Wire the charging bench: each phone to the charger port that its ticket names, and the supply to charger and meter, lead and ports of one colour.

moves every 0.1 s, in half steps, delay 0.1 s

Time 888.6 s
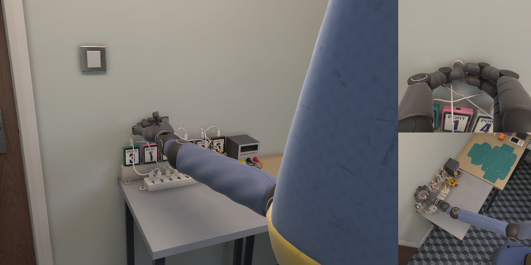C518 R458590570460500592591488540001t500487659i515508659m485514661e554580399

hold
R500496500
hold
hold
hold
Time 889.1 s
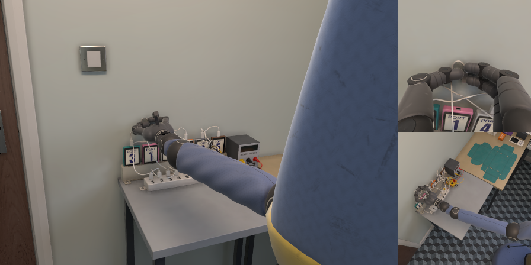C518 R458590570460501592591489540001t500487659i515508659m485514661e554580399

hold
R498498501t500509495i500496497m500490495
Rt500508496i500497498
R498498501503500500500m500491496
Rt500507496
R498496501i500498498
Rm500492497
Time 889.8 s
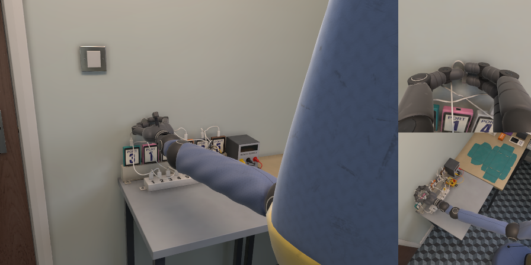C518 R458590570460500592591488540001t500487659i515508660m485514661e554579399

R498496501t500506497
R498496501
R498496501
hold
R498496504
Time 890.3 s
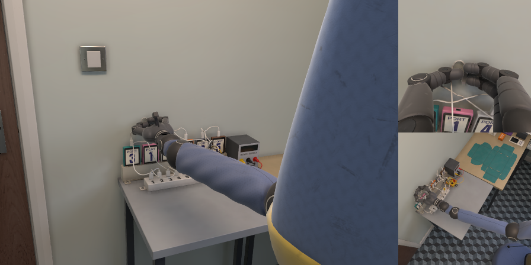C518 R458590570460500592591488540001t500487659i515506658m485514661e554579400

hold
R498496501
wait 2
R500496500t500508495i500498499m500490495
R498496501t500510494i500497498m500489494
R498496501499500498500
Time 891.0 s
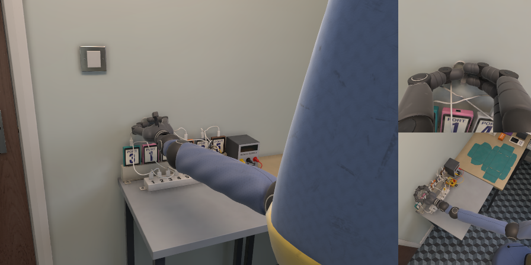C518 R458590571460500592591488540000t500487659i515505657m485514661e554579400

hold
R500496503500500500500
R498496504
hold
R500496503
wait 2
R500496500
R502494496
R505494489
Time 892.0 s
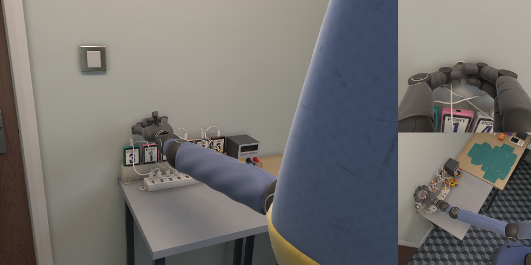C518 R458590571460500592591488540000t500488659i515504656m485515661e554579400

R507494483
R509496474
R510496469500500497500
R511498467
R513504466499502496500
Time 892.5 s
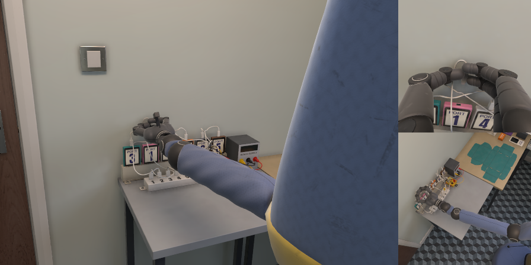C518 R460590566460501592591487540000t500488659i515504656m485515661e556582394

R512508469499502496500
R510510473501502494500
R508518480499502496500
R504520485
R500520493
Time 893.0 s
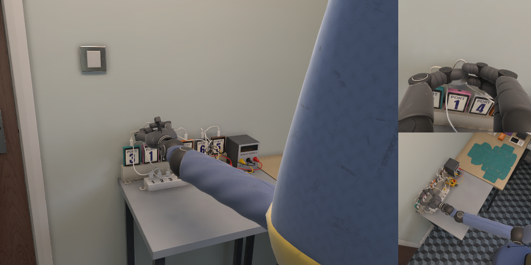C518 R463594560461503592591484539000t500488659i515504656m485515661e558584389

R497518500
R496510508
R495506513
R495504513
R494500512
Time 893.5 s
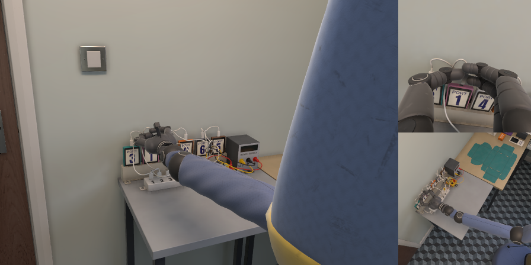C518 R462599562461503592591484539000t500488659i515504656m485515661e557583391

R496498508
R498498504
hold
hold
hold
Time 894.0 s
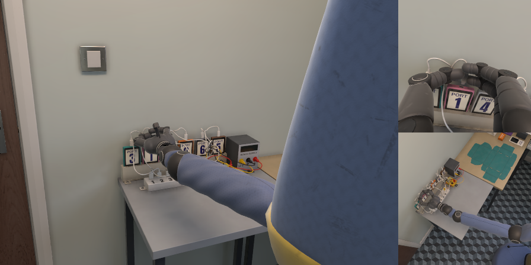C518 R461599564461503592591484539000t500488659i515504656m485515661e556582393

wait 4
R500496493
R499498488500498500500
R500500490
R501500494
R500500497
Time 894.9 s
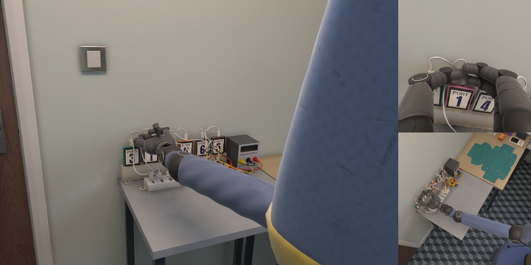C518 R461600562461503592591484539000t500488659i515504656m485515661e557583392

hold
hold
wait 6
R500498497
hold
R500498497
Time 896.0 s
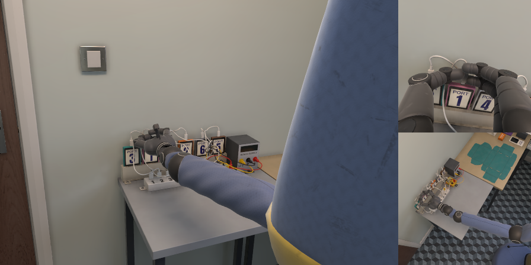C518 R461600562461503592591484539000t500488659i515504656m485515661e557583392

R500498497
hold
R500498497
hold
R499498498
R499498498
R500498497
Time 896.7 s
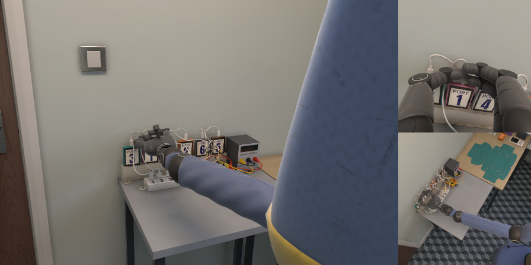C518 R461601563461503592591484539000t500488659i515504656m485515661e557582393

R499500496
hold
R500496497
hold
hold
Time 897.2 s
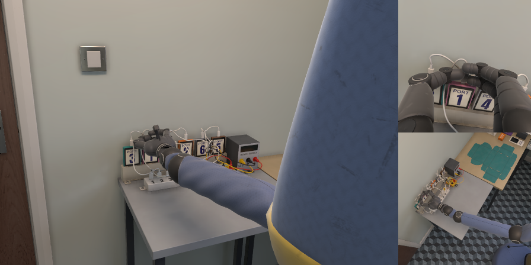C518 R461601562461503592591484539000t500489659i515504656m485515662e557583392

hold
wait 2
Rt500510493i500498499m500486493
R500500497t500511493
R500502497m500485493
R500504497
